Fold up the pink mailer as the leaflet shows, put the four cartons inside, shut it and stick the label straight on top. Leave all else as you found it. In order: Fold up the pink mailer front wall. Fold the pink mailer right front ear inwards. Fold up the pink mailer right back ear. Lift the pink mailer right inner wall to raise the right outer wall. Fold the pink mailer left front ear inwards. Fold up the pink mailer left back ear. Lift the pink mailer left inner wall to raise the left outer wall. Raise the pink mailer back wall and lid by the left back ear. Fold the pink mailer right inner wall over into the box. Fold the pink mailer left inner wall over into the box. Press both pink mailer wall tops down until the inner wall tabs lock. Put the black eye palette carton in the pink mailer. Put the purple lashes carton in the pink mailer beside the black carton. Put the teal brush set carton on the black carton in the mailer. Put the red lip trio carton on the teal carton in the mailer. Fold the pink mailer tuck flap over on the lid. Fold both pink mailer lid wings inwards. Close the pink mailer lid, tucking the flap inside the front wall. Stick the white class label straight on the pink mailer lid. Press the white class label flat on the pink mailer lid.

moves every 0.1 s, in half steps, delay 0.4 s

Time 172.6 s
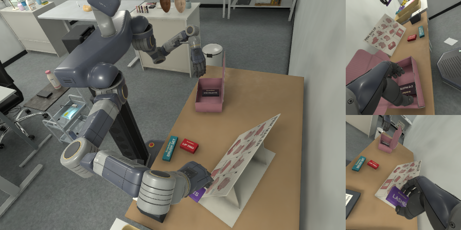C545 R491645323500600500564500577040t515519624i521574626m504574625r487570621l472570609e418616334 L511682521500600500486500599067t515495625i520412625m504412625r488412621l473410609e450672563

B476555471
B478551474
B480546476
B482541479
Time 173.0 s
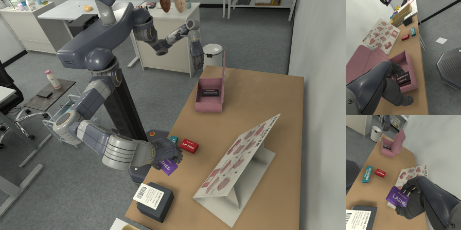C545 R471644346500600500571500570040t515519624i521574626m504574625r487570621l472570609e399616364 L511682541500600500496500600067t515495625i520412625m504412625r488412621l473410609e454672589

B485535482
B487528485
B490521488
B493514492
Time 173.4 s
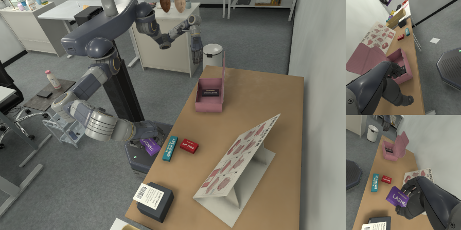C545 R457644365500600500576500564040t515519624i521574626m504574625r487570621l472570609e386616390 L512682556500600500504500600067t515495625i520412625m504412625r488412621l473410609e460672609

B497507497
hold
hold
hold
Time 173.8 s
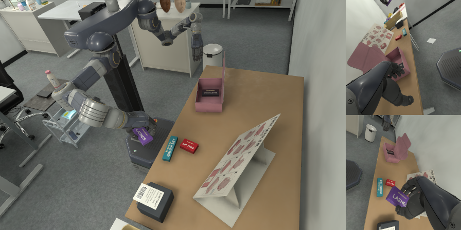C545 R450644376500600500579500561040t515519624i521574626m504574625r487570621l472570609e379616405 L513682565500600500508500600067t515495625i520412625m504412625r488412621l473410609e463672621

hold
hold
hold
hold
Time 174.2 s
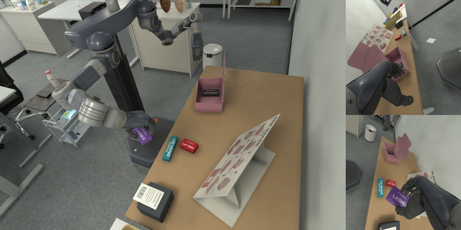C545 R450645376500600500579500561040t515519624i521574626m504574625r487570621l472570609e379616407 L513682565500600500508500600067t515495625i520412625m504412625r488412621l473410609e464672623

hold
R501474510500498500500
R507454521500496500500
R517476544500490500500
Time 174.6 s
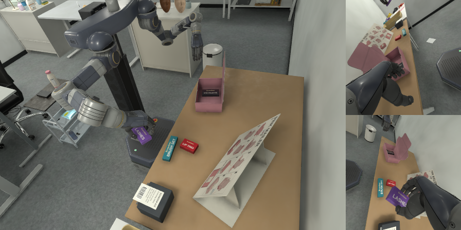C545 R449644377500600500579500561040t515519624i521574626m504574625r487570621l472570609e378616408 L513682565500600500508500600067t515495625i520412625m504412625r488412621l473410609e464672623

R526512567500482500500e498514500
R535534578500480500500e496524500
R541542580500482500500e508526497
R550542581500484500500e516530496
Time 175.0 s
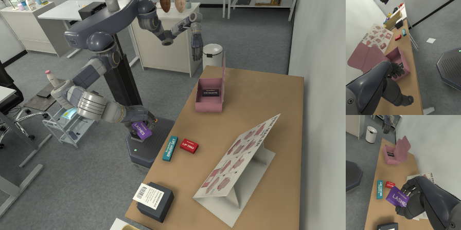C545 R451639379500600500578500563040t515519624i521574626m504574625r487570621l472570609e379614407 L513682565500600500508500600067t515495625i520412625m504412625r488412621l473410609e464672623

R554542580500486500500e525524493
R555540578502486498500t502515497i499492498m501496499r500499500e531520492
R553538578502486498500
R553538578500486500500
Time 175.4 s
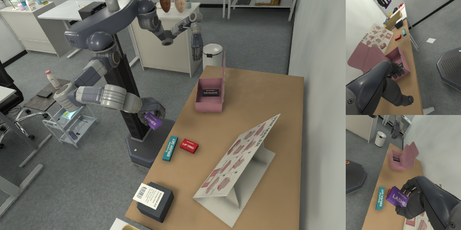C545 R459647396500600500568500573040t515519624i521574626m504574625r487570621l472570609e379618407 L513682565500600500508500600067t515495625i520412625m504412625r488412621l473410609e464672623

R553542576500488500500
R555540576500488498500e552518496
R555540578500486498500e556512498
R553540578500486500500e564518501
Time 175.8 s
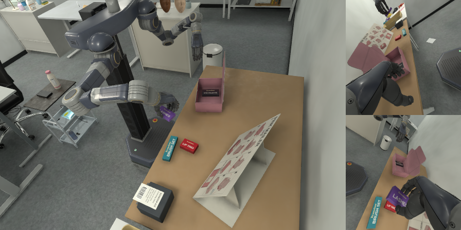C545 R472656414500600500559500580040t516519624i521574625m504574625r487570621l472570609e386623406 L513682565500600500508500600067t515495625i520412625m504412625r488412621l473410609e465673623

R553540578500486500500e565518503
R555540576500486498500e567516506
R555540576502486498500e572518512
R553540576502488500500t500514497r500499500e572518516
